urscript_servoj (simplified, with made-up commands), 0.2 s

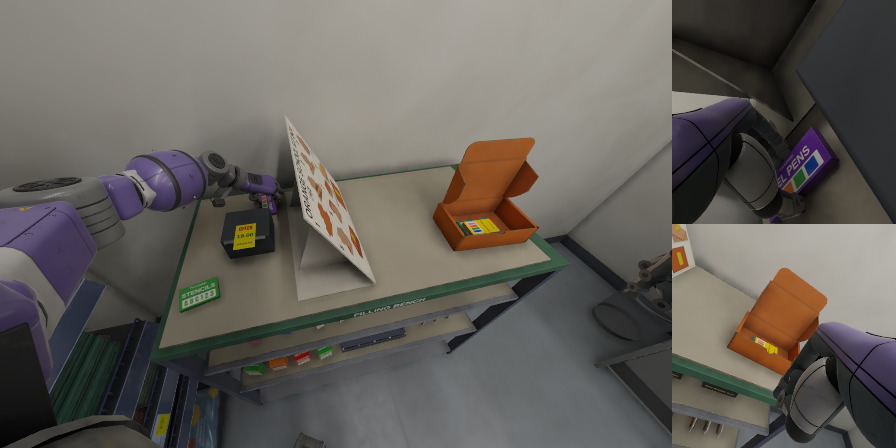R joints 30 111 -29 127 80 -18 22, 416 -330 1088, 19 7 -98, 92 33 21, 0, tips 21 44 80, 17 48 125, 6 43 75, -10 40 66. L joints 77 58 -76 55 124 -39 -92, 586 431 905, 34 17 -92, -56 83 -5, 38, tips 14 -12 124, 20 -66 126, 3 -64 126, -12 -58 121. Torso joints 497. Base. Head 20 46. Camera 123 27 1392, 65 24 -72, 34 -94 0
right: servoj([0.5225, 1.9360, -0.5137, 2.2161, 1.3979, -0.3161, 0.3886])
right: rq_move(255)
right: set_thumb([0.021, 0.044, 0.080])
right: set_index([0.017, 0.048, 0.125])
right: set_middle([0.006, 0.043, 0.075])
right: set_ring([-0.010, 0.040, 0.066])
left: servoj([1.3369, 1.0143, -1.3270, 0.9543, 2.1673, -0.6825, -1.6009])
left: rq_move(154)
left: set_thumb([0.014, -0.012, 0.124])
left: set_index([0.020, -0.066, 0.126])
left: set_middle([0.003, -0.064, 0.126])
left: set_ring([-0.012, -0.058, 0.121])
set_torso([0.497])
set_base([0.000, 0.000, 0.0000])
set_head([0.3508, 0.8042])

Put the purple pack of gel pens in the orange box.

right: servoj([0.5257, 1.9408, -0.5196, 2.2176, 1.4010, -0.3104, 0.3863])
right: set_thumb([0.021, 0.045, 0.080])
right: set_index([0.017, 0.047, 0.125])
left: servoj([1.3931, 1.0639, -1.3377, 1.0324, 2.1146, -0.7089, -1.5111])
left: rq_move(195)
left: set_thumb([0.016, -0.033, 0.121])
left: set_index([0.020, -0.054, 0.123])
left: set_middle([0.004, -0.057, 0.123])
set_base([0.000, 0.000, 0.0001])
